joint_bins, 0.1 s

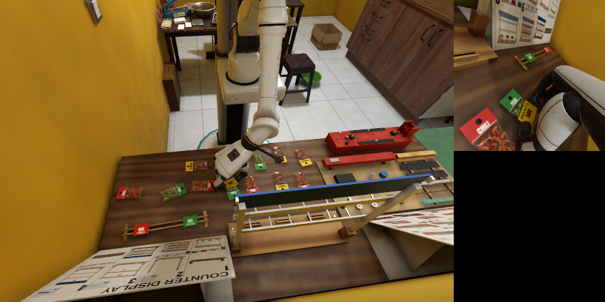R joints 1 34 124 109 -42 -28, 551 -131 13, -1 -3 -100, 37 -93 3, 27, tips 23 32 155, 24 98 157, 9 62 97, -14 58 87, -30 57 78. Torso joints 573. Base. Camera 940 -200 743, -60 9 -79, 13 99 1

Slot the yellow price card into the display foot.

126 132 119 149 118 109 61 126 127 131 127 130 131 128 128 130 128 128 130 127 128 129 128 128 128 128
